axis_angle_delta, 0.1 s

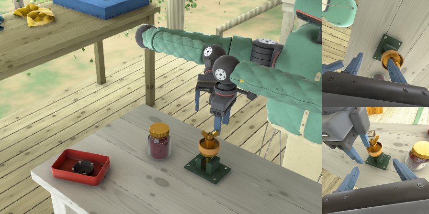R 624 -94 168, 64 52 -56, 63 -78 0, 89. L 664 -16 150, 0 0 -100, 96 29 0, 63. Camera 1557 631 902, -58 -61 -53, -72 69 0

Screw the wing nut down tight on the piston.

right position: 0.0 0.0 0.0
left position: 1.6 1.6 0.0; rotation: 0.01 0.01 1.00 3.5; gripper: 6.3
